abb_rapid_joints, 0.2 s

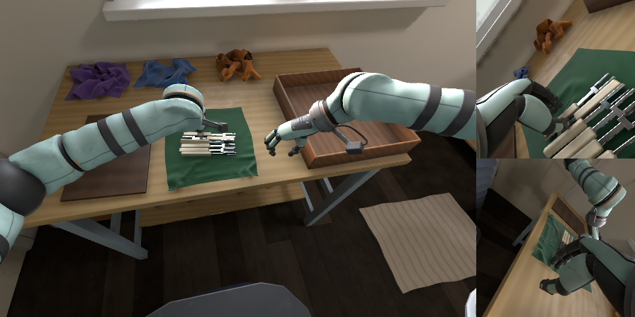R joints 66 82 -59 119 118 -53 -17, 462 -193 72, 1 3 -100, 26 96 3, 30, tips 12 18 105, 17 60 105, 4 61 105. L joints 77 28 -61 87 61 -92 93, 601 -7 19, 0 0 -100, -99 14 0, 20, tips 13 -23 104, 17 -55 105, 3 -56 105. Torso joints 151. Base. Camera 202 -17 488, 52 -14 -84, -18 -98 5
T_ROB_R: MoveAbsJ [65.8,82.2,-58.6,119.0,117.6,-52.8,-17.1], vmax, fine, tool0;
T_ROB_R: g_MoveTo 29.9;
T_ROB_R: Set_thumb [12.1,17.9,104.8];
T_ROB_R: Set_index [17.3,60.1,105.1];
T_ROB_R: Set_middle [3.7,60.7,105.5];
T_ROB_L: MoveAbsJ [77.1,27.8,-61.4,87.5,61.1,-91.8,92.5], vmax, fine, tool0;
T_ROB_L: g_MoveTo 19.9;
T_ROB_L: Set_thumb [12.7,-22.9,104.5];
T_ROB_L: Set_index [17.5,-55.0,105.1];
T_ROB_L: Set_middle [3.4,-55.7,105.4];
Set_torso [151.5];
Set_base [0.0,0.0,0.0];

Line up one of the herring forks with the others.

T_ROB_R: g_MoveTo 30.1;
T_ROB_R: Set_thumb [12.2,17.7,104.8];
T_ROB_R: Set_index [17.3,59.8,105.4];
T_ROB_R: Set_middle [3.7,60.4,105.4];
T_ROB_L: MoveAbsJ [77.4,27.6,-61.3,86.5,61.0,-91.2,91.8], vmax, fine, tool0;
T_ROB_L: g_MoveTo 20.3;
T_ROB_L: Set_thumb [12.8,-22.5,104.4];
T_ROB_L: Set_middle [3.4,-55.6,105.4];
Set_base [0.1,0.1,0.0];
